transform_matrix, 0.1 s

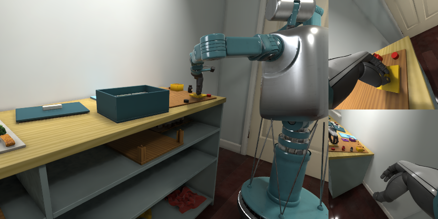R 499 -371 1042, -5 32 -95, 81 57 15, 48, tips 15 15 124, 21 78 126, 4 78 125. L 428 307 844, 1 -1 -100, -67 74 -1, 9, tips 15 -34 125, 24 -56 126, 6 -59 125. Base. Camera -435 1174 1068, 78 -56 -27, -58 -81 2
right matrix: -0.585 0.810 -0.051 0.499 0.758 0.568 0.322 -0.371 0.290 0.150 -0.945 1.042; gripper: 0.048; thumb: 0.015 0.015 0.124; index: 0.021 0.078 0.126; middle: 0.004 0.078 0.125
left matrix: -0.741 -0.672 0.008 0.428 -0.672 0.740 -0.010 0.307 0.001 -0.013 -1.000 0.844; gripper: 0.009; thumb: 0.015 -0.034 0.125; index: 0.024 -0.056 0.126; middle: 0.006 -0.059 0.125
base: 0.000 0.000 0.000

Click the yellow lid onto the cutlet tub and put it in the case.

right matrix: -0.585 0.809 -0.051 0.499 0.758 0.568 0.322 -0.372 0.289 0.150 -0.945 1.042; thumb: 0.016 0.015 0.124; middle: 0.004 0.079 0.125
left matrix: -0.741 -0.672 0.011 0.444 -0.672 0.740 -0.011 0.304 -0.001 -0.016 -1.000 0.880; gripper: 0.000; thumb: 0.016 -0.045 0.121; index: 0.023 -0.050 0.124; middle: 0.006 -0.054 0.123
